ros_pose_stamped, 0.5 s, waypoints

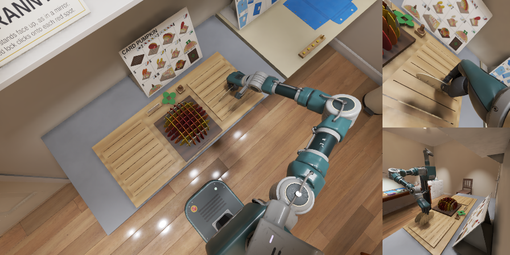R 513 -460 103, 0 -1 -100, 100 1 0, 0, tips 15 38 124, 17 51 126, 7 44 72, -10 40 63, -21 39 57. Base. Camera 274 37 1082, 20 -19 -96, -65 -76 1
pose: {position: {x: 0.5129, y: -0.4598, z: 0.1031}, orientation: {x: 0.702, y: 0.712, z: -0.002, w: 0.003}}
gripper: {position: 0.0000}
thumb: {thumb_x: 0.0151, thumb_y: 0.0384, thumb_z: 0.1241}
index: {index_x: 0.0170, index_y: 0.0515, index_z: 0.1257}
middle: {middle_x: 0.0066, middle_y: 0.0436, middle_z: 0.0715}
ring: {ring_x: -0.0101, ring_y: 0.0404, ring_z: 0.0635}
little: {little_x: -0.0214, little_y: 0.0393, little_z: 0.0570}
base: {forward: 0.0000, left: 0.0000, turn_left: 0.000}

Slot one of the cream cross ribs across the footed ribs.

pose: {position: {x: 0.5211, y: -0.3930, z: 0.1710}, orientation: {x: 0.595, y: 0.804, z: 0.004, w: 0.003}}
thumb: {thumb_x: 0.0155, thumb_y: 0.0441, thumb_z: 0.1224}
index: {index_x: 0.0177, index_y: 0.0470, index_z: 0.1244}
middle: {middle_x: 0.0066, middle_y: 0.0436, middle_z: 0.0680}
ring: {ring_x: -0.0101, ring_y: 0.0414, ring_z: 0.0604}
little: {little_x: -0.0213, little_y: 0.0404, little_z: 0.0543}
base: {forward: 0.0001, left: 0.0004, turn_left: 0.000}
